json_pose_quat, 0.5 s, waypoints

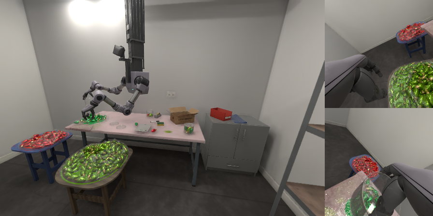R 468 -490 1077, -1 0 -100, 87 -50 -1, 96, tips 15 -23 118, 26 109 123, 5 107 125, -16 103 122, -39 99 104. L 564 184 1020, 0 0 -100, -92 39 0, 19, tips 15 -23 124, 22 -70 126, 5 -43 74, -11 -40 66, -27 -37 60. Base. Camera 672 1329 1391, -61 -75 -26, -78 63 2
{"right": {"position": [0.468, -0.490, 1.077], "rotation": [0.003, -0.865, -0.501, 0.001], "gripper": 0.096, "thumb": [0.015, -0.023, 0.118], "index": [0.026, 0.109, 0.123], "middle": [0.005, 0.107, 0.125], "ring": [-0.016, 0.103, 0.122], "little": [-0.039, 0.099, 0.104]}, "left": {"position": [0.564, 0.184, 1.020], "rotation": [0.001, 0.554, -0.833, 0.001], "gripper": 0.019, "thumb": [0.015, -0.023, 0.124], "index": [0.022, -0.070, 0.126], "middle": [0.005, -0.043, 0.074], "ring": [-0.011, -0.040, 0.066], "little": [-0.027, -0.037, 0.060]}, "base": [0.000, 0.000, 0.000]}

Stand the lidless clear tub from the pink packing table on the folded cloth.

{"right": {"position": [0.467, -0.490, 1.077], "rotation": [0.003, -0.866, -0.501, 0.002], "thumb": [0.014, -0.019, 0.120], "index": [0.028, 0.104, 0.124], "middle": [0.004, 0.103, 0.126], "ring": [-0.016, 0.101, 0.122]}, "left": {"position": [0.563, 0.184, 1.020], "index": [0.023, -0.069, 0.126], "ring": [-0.012, -0.040, 0.065]}, "base": [-0.066, 0.059, -0.113]}
